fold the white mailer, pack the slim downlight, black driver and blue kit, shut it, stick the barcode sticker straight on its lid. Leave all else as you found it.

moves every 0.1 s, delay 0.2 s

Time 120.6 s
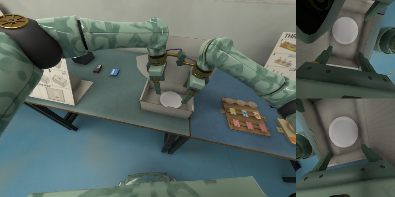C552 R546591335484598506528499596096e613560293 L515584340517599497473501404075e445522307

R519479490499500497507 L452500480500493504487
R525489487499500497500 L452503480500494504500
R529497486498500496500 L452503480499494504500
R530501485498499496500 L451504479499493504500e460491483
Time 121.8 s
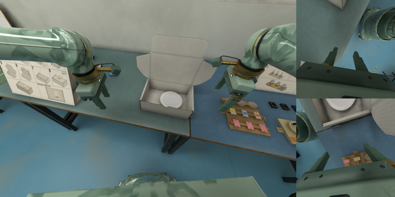C552 R578582320497600501527500596110e632545274 L456584314503600500501500400050e393511285

hold
hold
hold
hold
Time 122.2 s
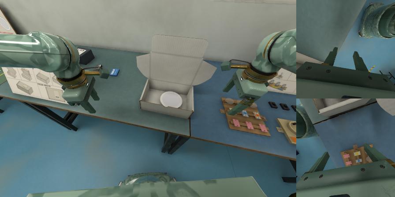C552 R584583317499600500527500596110e636543267 L449585311501600500506500400050e387512279

B501507502
B502519506
L497501500 B504533510
R496498499500500499500 B505544514
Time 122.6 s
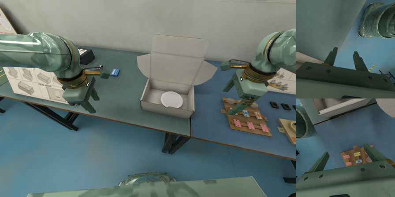C552 R583583317499600500527500596110e635543267 L448584311500600500506500400050e387512279

R498499500 B506553516
B507559518
B507562519
B507561519
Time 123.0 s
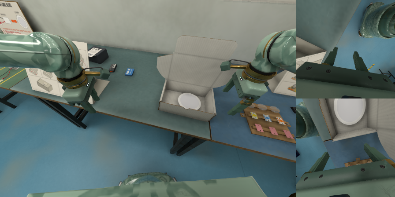C552 R584583317500600500527500596110e639543266 L449585311500600500506500400050e390512280

B506556517
B505549515
B505539512
B504526508
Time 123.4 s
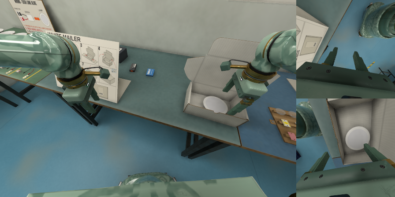C552 R584583317500600500527500596110e639543266 L449585311500600500506500400050e390512280

hold
B502504502
B504506503
B508510504
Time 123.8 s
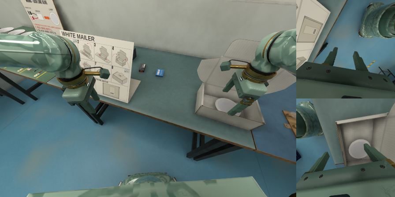C552 R584583317500600500527500596110e636543267 L449585311501600500506500400050e387512279

B512514505
B516518507
B519521508
B521524510
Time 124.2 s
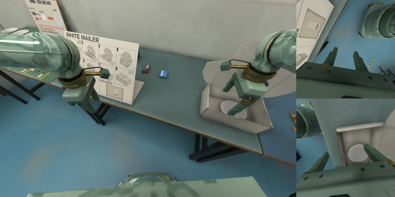C552 R584583317500600500527500596110e637543266 L449585311500600500506500400050e388512279

B522527511
B525529511
B526530511
B526530512
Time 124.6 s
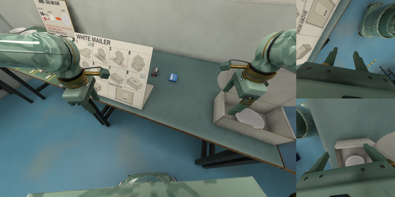C552 R584583317500600500527500596110e637543266 L449585311500600500506500400050e389512279

B525530512
B525530512
B523528511
B522525510
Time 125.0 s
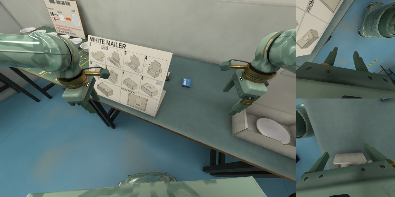C552 R584583317500600500527500596110e637543266 L449585311500600500506500400050e389512278

B519522509
B516519507
B513515506
B510511505
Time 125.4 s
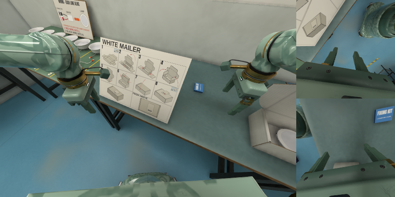C552 R584583317500600500527500596110e637543266 L449585311500600500506500400050e388512278

B506507503
hold
hold
hold
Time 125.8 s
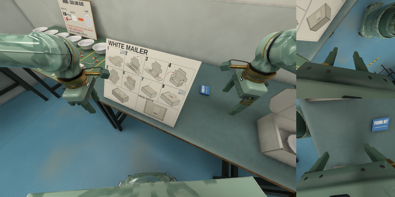C552 R584583317500600500527500596110e636543267 L449585311500600500506499400050e387512279

hold
R495505515
R491511531
R488516542
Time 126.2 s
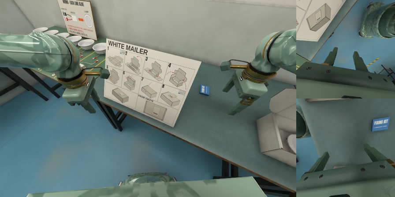C552 R584583317500600500527500596110e635543267 L449585311500600500506500400050e387512279

R486518548
R485518549
R485518549
R485518550
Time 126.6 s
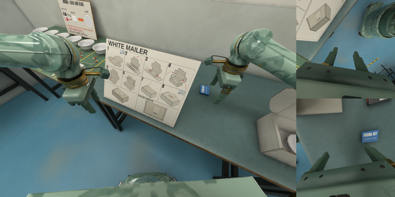C552 R578590336499600499527501596110e627550281 L449585311500600500506500400050e387512279

R485518550
R486517550
R486517549
R488514540
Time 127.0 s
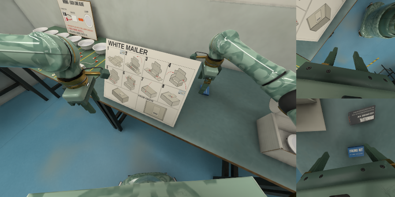C552 R572598357499600499527501596110e612556295 L449585311500600500506500400050e387512279

R491510528
R495505515
hold
hold
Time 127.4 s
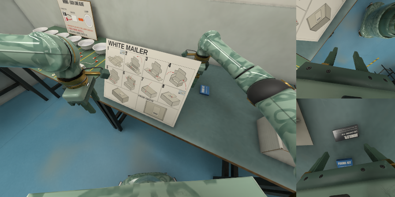C552 R567603372499600499527501596110e595558305 L449585311500600500506500400050e387512279

hold
R491500505
R482502509
R478505510
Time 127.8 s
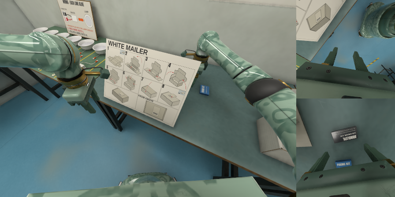C552 R567603373499600500527500596110e594558306 L449585311500600500506500400050e387512279

R481509509501499499500
R486514506
R491518504
R495517502
